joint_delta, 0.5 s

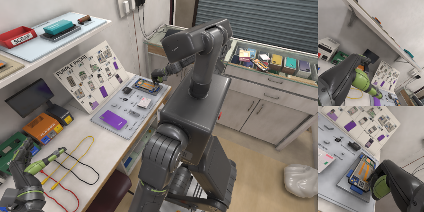R joints 43 92 -70 136 19 -46 76, 389 -330 38, 20 -1 -98, 98 2 20, 0, tips 21 44 80, 17 48 125, 6 43 74, -10 40 67, -22 39 60. L joints -6 47 51 115 109 -68 45, 385 374 309, 30 -94 -18, -95 -28 -11, 96, tips 15 12 123, 21 -106 124, 4 -106 125, -13 -107 122, -28 -104 102. Torso joints 445. Base. Camera -57 413 773, 33 -58 -75, -88 -48 -1

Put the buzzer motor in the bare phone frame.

R493485494489481498509500t500501501i500499500m500500500r500500500l500500500 L500500499500500500500500t500500500
